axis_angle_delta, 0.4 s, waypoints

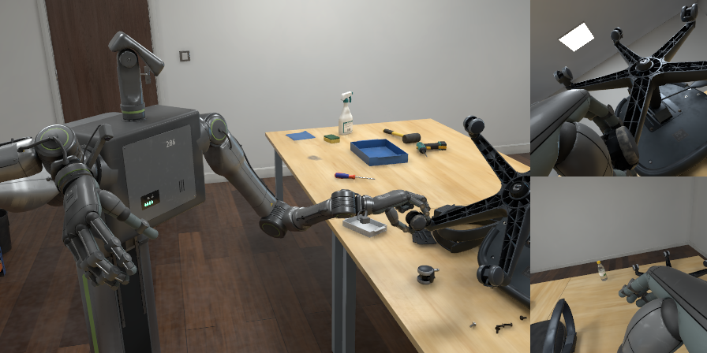R 552 -461 545, 62 35 -70, 49 -87 -1, 114, tips 18 -13 147, 25 124 148, 5 125 149, -15 125 145, -33 123 122. L 679 549 232, 56 44 -70, -49 -51 -71, 46, tips 18 -22 148, 29 -83 149, 8 -90 149, -12 -51 67, -26 -49 61. Camera 1220 -1024 963, -55 77 -33, 82 57 -4

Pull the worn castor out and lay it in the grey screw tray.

right position: 0.0 -0.1 0.0; rotation: 0.18 -0.97 0.14 0.1
left position: 3.2 -5.7 -2.7; rotation: 0.37 0.59 -0.72 19.6; gripper: 3.2; thumb: 0.6 -3.8 -1.1; index: -0.4 2.5 -0.8; middle: -0.1 2.0 -0.6; ring: 0.0 0.0 0.0; little: 0.1 0.1 0.0
